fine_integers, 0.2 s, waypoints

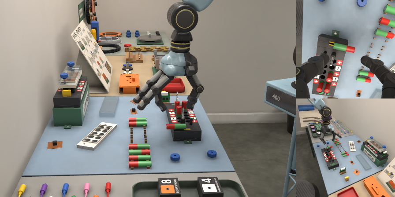R 526 -119 126, 3 -1 -100, 99 -15 3, 67, tips 0 -47 176, 30 123 157, 0 43 178, -30 124 158. Camera 1043 862 558, -37 -86 -35, -92 39 0
52614,-11933,12624,23677,20262,307,6664,0,-4686,17578,3034,12343,15744,0,4308,17796,-3034,12360,15764

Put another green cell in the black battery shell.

53227,-12147,12771,20038,23889,236,4665,0,-3523,17579,3034,12363,15738,0,3149,17796,-3034,12443,15680
